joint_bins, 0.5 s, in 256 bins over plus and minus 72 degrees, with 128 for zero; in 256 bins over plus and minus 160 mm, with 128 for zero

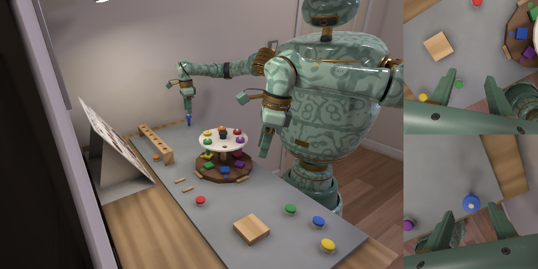R joints 140 116 -120 113 124 -129 72, 284 -559 108, 0 0 -100, -42 -91 0, 54. L joints 107 24 -86 93 128 -105 -132, 525 58 218, 11 -14 -98, -81 -59 0, 46. Torso joints 285. Base. Camera 1019 376 550, -59 -67 -45, -73 68 -5

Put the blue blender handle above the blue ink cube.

133 131 118 126 118 135 122 125 128 128 128 128 128 128 128 106 128 128 128 128
